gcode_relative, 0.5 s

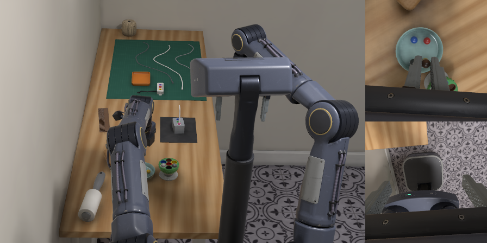R 440 -70 1283, 0 0 -100, 0 -100 0, 110. L 731 205 944, 22 0 -97, 82 -54 19, 13. Camera -956 162 2130, 85 -5 -53, -3 -100 4

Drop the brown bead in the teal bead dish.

T2 G91 G1 X1.3 Y0.1 Z-18.6 A0.0 B0.0 C0.0 S9.6
